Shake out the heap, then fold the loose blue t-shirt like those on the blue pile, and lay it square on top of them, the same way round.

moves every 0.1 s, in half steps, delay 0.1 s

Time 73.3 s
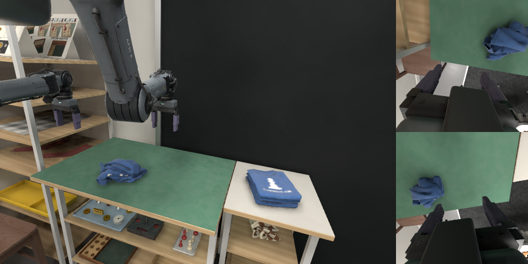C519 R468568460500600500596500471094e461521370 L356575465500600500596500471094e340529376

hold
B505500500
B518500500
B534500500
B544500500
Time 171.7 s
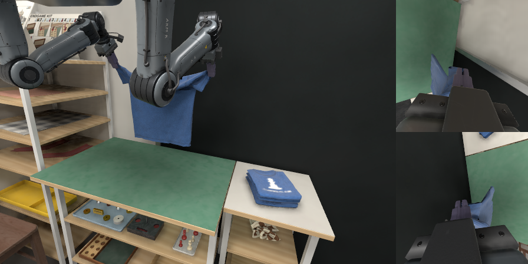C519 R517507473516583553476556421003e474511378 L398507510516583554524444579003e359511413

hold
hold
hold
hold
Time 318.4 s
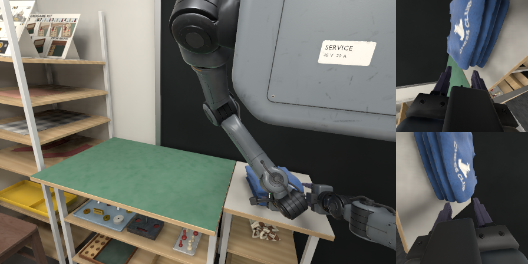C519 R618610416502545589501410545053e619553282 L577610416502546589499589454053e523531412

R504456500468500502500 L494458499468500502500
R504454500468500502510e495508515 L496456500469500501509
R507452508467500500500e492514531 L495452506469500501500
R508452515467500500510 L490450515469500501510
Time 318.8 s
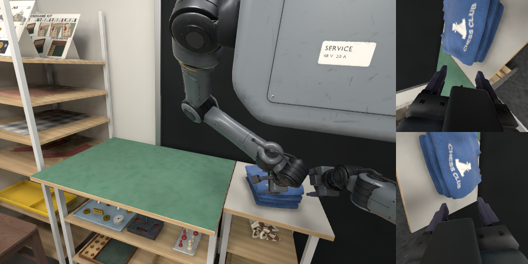C519 R619600416502565576502424565070e619553283 L576600416501567575499575433070e504530417

R511450528469500501500 L489448528471500501500
R515448538469500501510 L487448536471500500510
R520444547469500501500 L485446546471500500500e451556412
R519442553469500501504 L483444554471500501504e487556412
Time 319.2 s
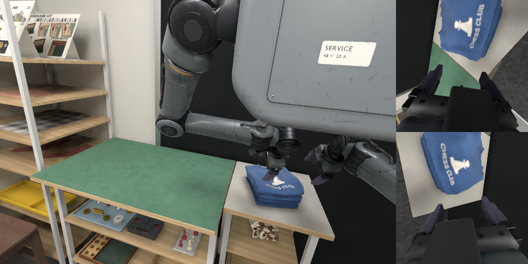C519 R622588422501581558502442581090e620558298 L574588423501582557498557418090e484540403

R515450547475500501500 L484454548478500500500
R515464534482500500500 L489468532484500501500
R506482516488500501500 L493484514490500502500
L500496504
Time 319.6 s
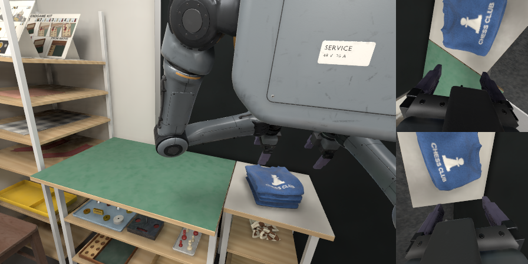C519 R625578431501590543502457590094e619560321 L570578432501591542497542409094e485550387

R500500500 L500500500500498500500
hold
hold
hold
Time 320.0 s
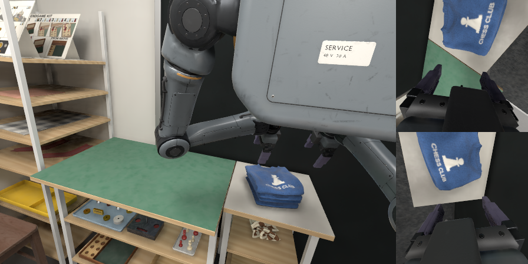C519 R625578431501590543502457590094e619560323 L570578432500591542498542409094e486551386

hold
hold
hold
hold
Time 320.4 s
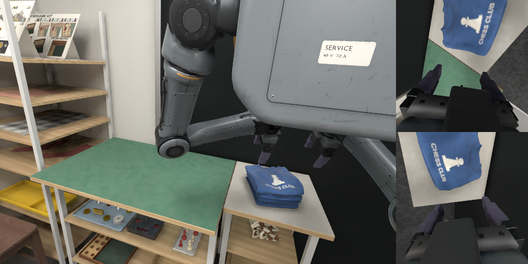C519 R625578431501590543502457590094e619560323 L570578432500591542498542409094e486551386

hold
hold
hold
hold
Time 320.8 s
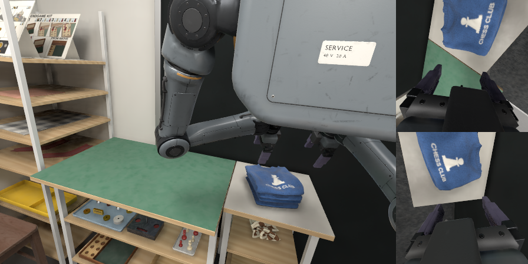C519 R625578431501590543502457590094e619560323 L570578432500591542498542409094e486551386

done
